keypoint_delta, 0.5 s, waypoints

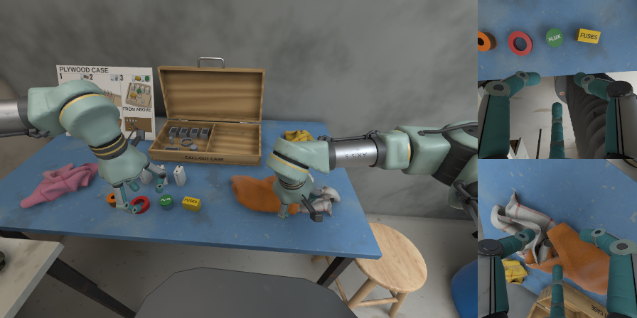R 156 477 350, 24 93 28, -97 22 12, 72, tips 0 -44 147, 38 22 146, -37 22 146. L -236 400 313, 6 100 6, 92 -8 39, 56, tips 0 36 147, 31 -18 146, -31 -19 146. Base. Head 6 42. Camera 1330, 0 67 74, 100 0 0

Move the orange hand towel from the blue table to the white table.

R515546509504500500495502501t500500500i500500500m500500500 L500500500496500498504500502t500500500i501500500m500500500 B500500500
